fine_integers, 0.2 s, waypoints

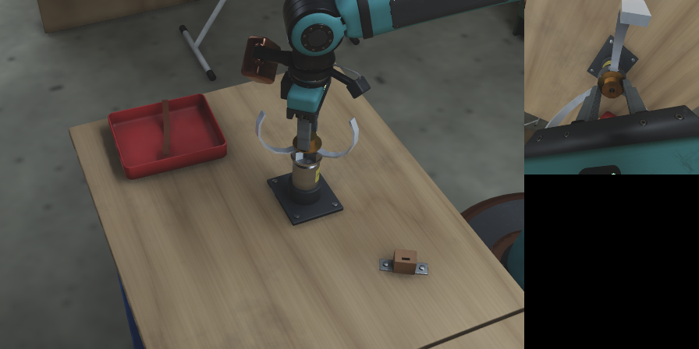R 593 -92 151, 0 0 -100, 53 85 0, 39. Camera 906 810 988, -18 -69 -70, -97 25 0
59262,-9157,15108,-8638,-30176,26,3857

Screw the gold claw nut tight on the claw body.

59268,-9065,15165,3318,-31262,-12,3857
